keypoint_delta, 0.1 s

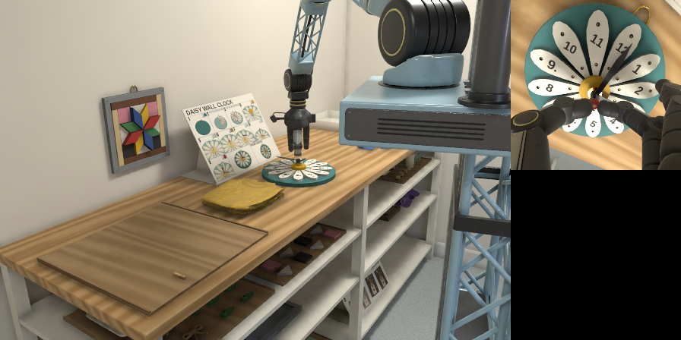R 146 500 1666, 0 100 0, 11 0 99, 6, tips 0 -17 158, 30 95 176, 0 12 160, -30 106 171. Base. Camera 583, -1 32 95, 100 3 0

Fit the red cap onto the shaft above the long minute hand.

R502501498498501510497500499t500505498i500500500m500493497r500502499 B500500500
